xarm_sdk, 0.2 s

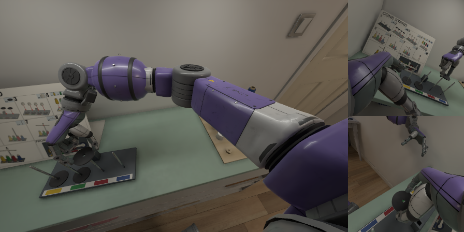R 441 124 157, -31 -7 -95, -20 98 0, 33, tips 15 15 125, 15 80 125, 7 45 63, -10 43 56. L 336 395 176, 6 -86 -50, -100 -7 0, 96, tips 15 12 123, 21 -106 124, 4 -106 125, -13 -107 122. Base. Head -29 46. Camera 165 -39 489, 61 -34 -72, -48 -87 0
right.set_servo_cartesian([441.0, 124.4, 156.6, -180.0, -18.8, -168.3])
right.set_gripper_position(290)
right.move_thumb(15.2, 14.5, 124.6)
right.move_index(15.4, 79.8, 125.4)
right.move_middle(6.5, 44.9, 62.6)
right.move_ring(-10.0, 42.5, 55.8)
left.set_servo_cartesian([336.5, 394.5, 175.6, -180.0, -60.1, -85.9])
left.set_gripper_position(850)
left.move_thumb(15.0, 12.0, 123.1)
left.move_index(21.1, -105.7, 124.2)
left.move_middle(4.0, -106.2, 125.3)
left.move_ring(-12.5, -106.9, 121.6)
base.move(0.0, 0.0, 0.0)
head.move(-29.0, 45.8)

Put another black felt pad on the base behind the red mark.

right.set_servo_cartesian([442.7, 123.3, 143.6, -180.0, -18.8, -168.3])
right.set_gripper_position(153)
right.move_thumb(16.2, 26.3, 123.4)
right.move_index(16.3, 68.2, 124.3)
right.move_ring(-9.9, 42.2, 56.4)
left.set_servo_cartesian([336.4, 394.7, 175.6, -180.0, -60.1, -85.9])
base.move(-0.2, -0.1, 0.0)
head.move(-28.8, 45.8)
